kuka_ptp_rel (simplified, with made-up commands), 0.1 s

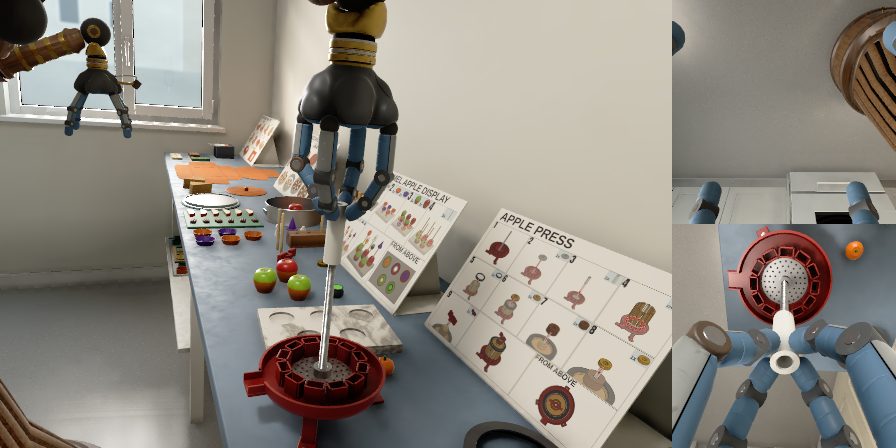R joints 78 89 -84 110 91 -96 74, 583 -489 327, 0 0 -100, 74 -67 0, 19, tips 0 -18 178, 19 0 178, 0 20 179, -20 0 178. L joints -49 -66 102 139 83 -115 138, 216 600 287, 0 0 -100, 71 -71 0, 195, tips 0 110 179, 110 0 179, 0 -110 179, -110 0 179. Torso joints 450. Base. Camera 341 -1059 479, 38 88 -28, 93 -36 9

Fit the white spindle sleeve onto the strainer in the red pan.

R: PTP_REL {A1 -0.09, A2 -0.89, A3 -0.90, A4 -0.09, A5 -1.15, A6 0.54, A7 -0.07}
R: GRIP(4.3)
